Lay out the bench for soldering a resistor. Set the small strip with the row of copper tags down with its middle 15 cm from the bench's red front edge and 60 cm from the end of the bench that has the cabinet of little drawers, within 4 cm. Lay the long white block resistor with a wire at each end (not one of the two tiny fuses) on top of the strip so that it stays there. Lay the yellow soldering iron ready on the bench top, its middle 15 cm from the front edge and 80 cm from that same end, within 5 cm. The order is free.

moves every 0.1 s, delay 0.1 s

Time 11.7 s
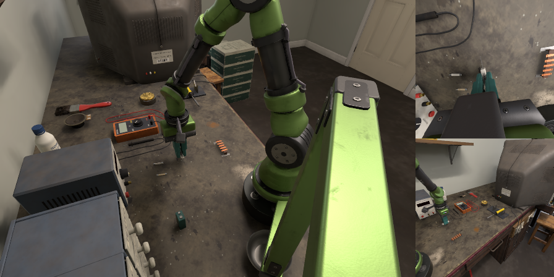C541 R478634382499600500592501539009e518516359

R546491518500501500500
R548497518
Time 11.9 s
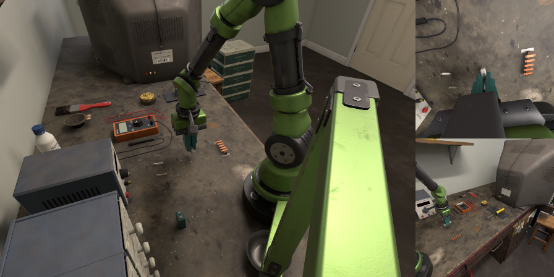C541 R487631386499600500592501539009e525513357

R547500518500501499500
R543501517
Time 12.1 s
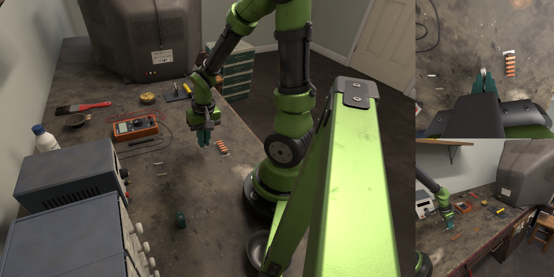C541 R498630390499600500592501538009e531512355

R534503514
R523504509
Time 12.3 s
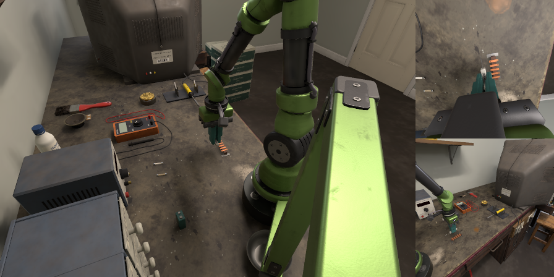C541 R506631393499600500593501538009e534511355

R512503505
hold
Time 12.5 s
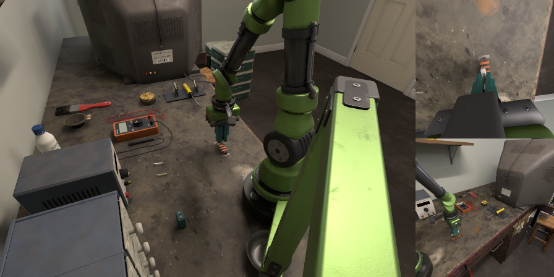C541 R510631395500600500593500538009e535511356

hold
hold
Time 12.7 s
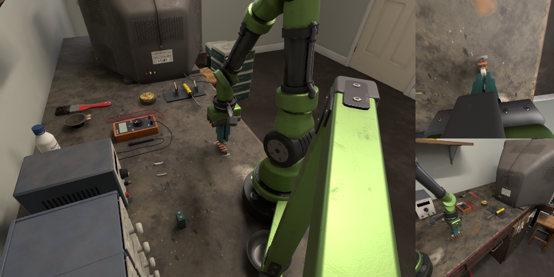C541 R511632395500600500593500538009e535511356

R500506500
R500513500
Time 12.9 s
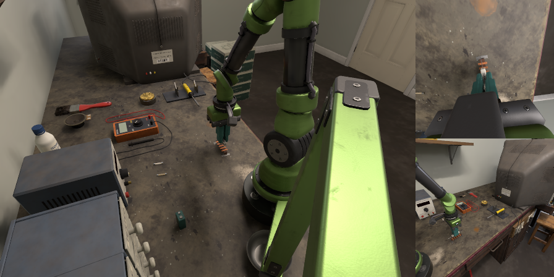C541 R511632395500600500593500538009e535511356

R500513500
R500509500
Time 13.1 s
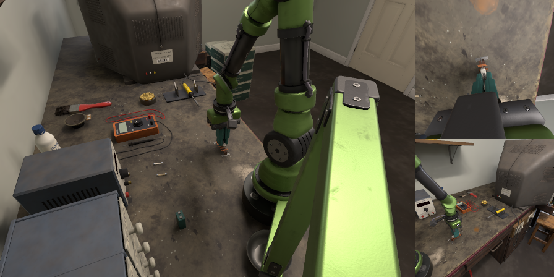C541 R511635395500600500593500538009e533512358

R500505500
R500502500500500500525
